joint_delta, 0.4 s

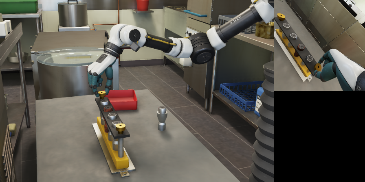R joints 29 41 78 45 -72 -12, 543 -507 139, 0 0 -100, 100 5 0, 12, tips 15 27 124, 15 65 125, 6 43 74, -10 40 65, -22 39 59. Torso joints 386. Base. Camera 1088 447 538, -56 -76 -34, -81 59 0

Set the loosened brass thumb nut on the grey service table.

R662494271656374047488t501517495i503481494m500500495r500500496l501501496 B500500500
